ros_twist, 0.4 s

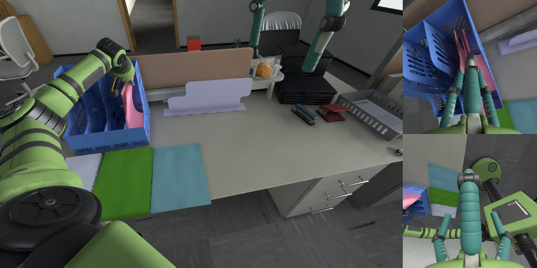R 406 78 1273, 0 0 -100, 0 -100 0, 102. L 528 682 1011, 46 51 -72, 75 -67 0, 30. Camera 118 45 1364, 60 39 -70, 55 -84 0

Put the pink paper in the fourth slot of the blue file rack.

right_twist: {linear: {x: 0.000, y: 0.000, z: 0.000}, angular: {x: 0.00, y: 0.00, z: 0.00}}
right_gripper: {position: 0.102}
left_twist: {linear: {x: -0.021, y: -0.023, z: 0.054}, angular: {x: 0.00, y: 0.00, z: 0.00}}
left_gripper: {position: 0.030}
